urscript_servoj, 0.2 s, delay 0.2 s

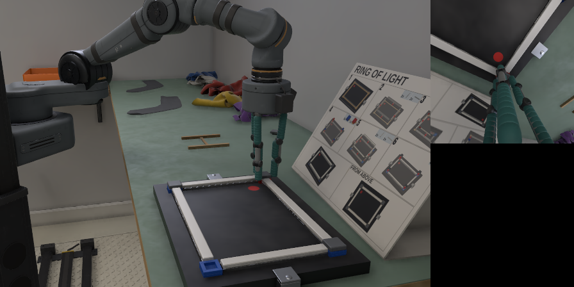R joints 34 52 53 54 -25 87 39, 225 -571 47, 0 0 -100, -50 87 0, 32. Torso joints 717. Base. Camera -582 -910 381, 83 47 -30, 50 -87 0
servoj([0.5857, 0.9138, 0.9328, 0.9365, -0.4397, 1.5098, 0.6838])
rq_move(191)
set_torso([0.717])
set_base([0.000, 0.000, 0.0000])

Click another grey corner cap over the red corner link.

servoj([0.5838, 0.9155, 0.9493, 0.9350, -0.4337, 1.4942, 0.6907])
rq_move(209)
set_base([0.000, 0.000, 0.0001])
